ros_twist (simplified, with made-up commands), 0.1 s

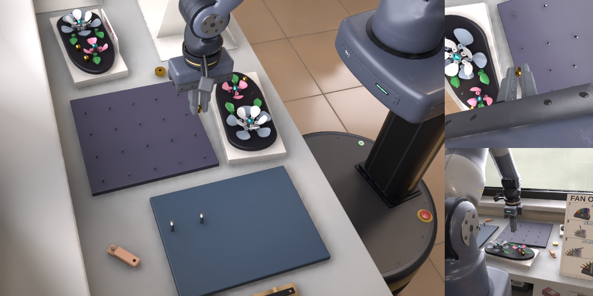R 526 -43 79, 0 0 -100, 100 -8 0, 10. Base. Camera 863 580 815, -35 -53 -77, -88 47 7

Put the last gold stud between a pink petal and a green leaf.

twist: {linear: {x: -0.253, y: -0.036, z: 0.005}, angular: {x: 0.00, y: 0.00, z: 0.00}}
gripper: {position: 0.000}
cmd_vel: {linear: {x: 0.000, y: 0.000}, angular: {z: 0.00}}
